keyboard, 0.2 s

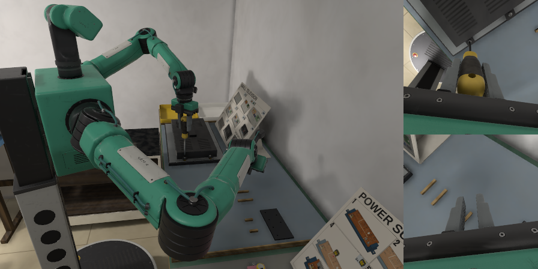R 210 546 829, 36 70 62, 86 0 -51, 18. L -60 486 1044, 1 100 0, 82 -1 -57, 32. Base. Camera 684, 1 45 89, 100 -3 0

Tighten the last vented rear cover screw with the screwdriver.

L> s1 e25 x32
